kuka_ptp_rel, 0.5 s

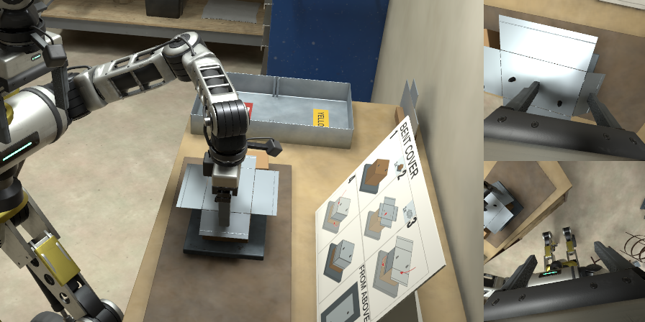R joints 166 17 -124 69 -24 115 -135, 317 -125 374, 0 0 -100, 0 -100 0, 110. L joints 119 23 -109 73 -66 100 -109, 500 157 108, -6 14 -99, 43 -89 -15, 93. Torso joints 232. Base. Camera 994 -710 891, -39 73 -57, 86 50 5

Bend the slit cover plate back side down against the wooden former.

R: PTP_REL {A1 0.15, A2 0.01, A3 0.05, A4 0.13, A5 0.07, A6 -0.02, A7 0.12}
L: PTP_REL {A1 -0.47, A2 -4.68, A3 -2.70, A4 -4.28, A5 -1.02, A6 6.54, A7 -1.15}
L: GRIP(76.4)
SET_base({forward 0.2, left -0.2, turn_left -0.04})
